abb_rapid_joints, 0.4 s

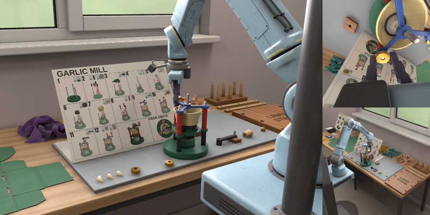R joints -21 35 -24 107 7 50 104, 550 35 948, -1 0 -100, -76 65 0, 29. Torso joints 532. Base. Camera -413 693 1252, 81 -50 -29, -52 -85 1
MoveAbsJ [-21.4,35.2,-23.9,106.7,6.8,49.7,104.0], vmax, fine, tool0;
g_MoveTo 29.4;
Set_torso [532.0];
Set_base [0.0,0.0,0.0];

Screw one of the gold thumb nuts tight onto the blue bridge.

MoveAbsJ [-21.4,35.3,-24.2,106.7,7.1,49.7,104.7], vmax, fine, tool0;
g_MoveTo 41.6;
Set_base [0.0,0.1,0.0];
